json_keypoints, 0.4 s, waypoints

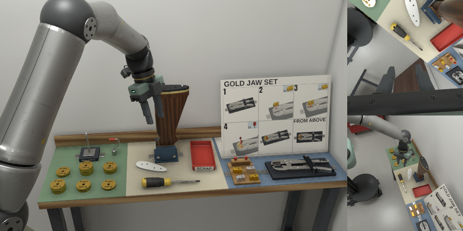R 485 -313 270, -18 -20 -96, 72 -69 0, 40. Camera -435 -286 821, 86 -8 -51, -10 -100 -1
{"arm": {"points": [507.5, -288.8, 385.4, 463.5, -292.1, 269.8, 507.2, -333.7, 270.1]}}

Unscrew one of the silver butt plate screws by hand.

{"arm": {"points": [528.0, -308.9, 446.5, 500.1, -302.6, 328.2, 520.8, -337.3, 328.3]}}
